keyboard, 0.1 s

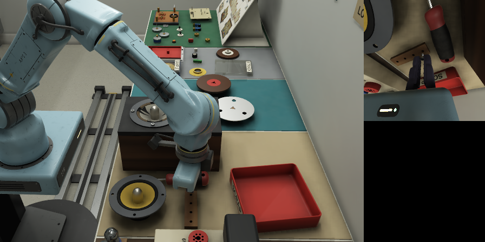R 19 596 568, 0 100 0, 26 0 96, 7. Base. Camera 641, 0 60 80, 100 1 0

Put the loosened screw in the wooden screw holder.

> x2
